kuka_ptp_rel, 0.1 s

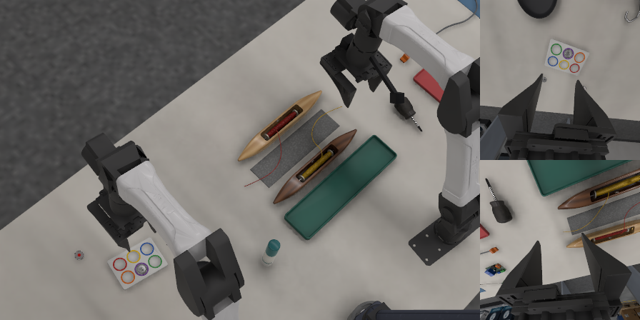R joints 0 26 74 81 88 1, 399 -292 967, -2 4 -100, 1 100 4, 75. L joints 0 27 75 80 89 3, 400 292 958, -3 -3 -100, -5 100 -2, 60. Camera -44 622 2388, 29 -37 -88, -61 -78 13

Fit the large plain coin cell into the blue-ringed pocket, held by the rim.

L: PTP_REL {A1 0.94, A2 1.23, A3 -0.23, A4 -2.52, A5 -0.07, A6 -0.59}
L: GRIP(47.9)
